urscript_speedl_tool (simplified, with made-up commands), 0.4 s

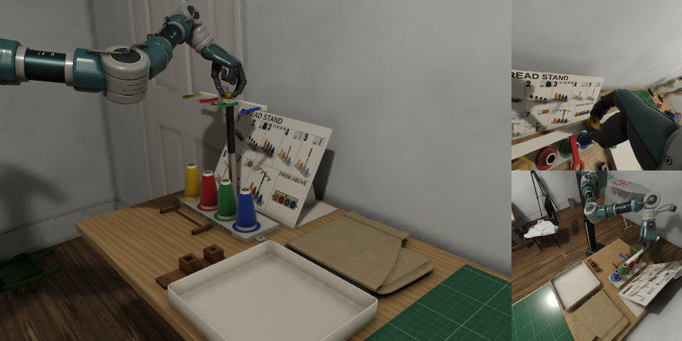R -81 235 1258, 1 100 2, 100 -1 -5, 21, tips 15 29 124, 25 65 125, 6 65 125, -10 41 57, -22 41 52. Base. Camera 1384, -1 35 94, 100 2 0

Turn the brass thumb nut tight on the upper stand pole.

speedl(in_tool([-0.001, 0.000, -0.002, -0.01, 0.01, -0.52]), a=5)
rq_move(189)
set_thumb([-0.003, -0.032, 0.008])
set_index([0.003, 0.025, 0.006])
set_middle([0.001, 0.024, 0.006])
set_ring([0.000, 0.000, 0.000])
set_little([-0.001, 0.000, 0.003])
set_base([0.000, 0.000, 0.000])
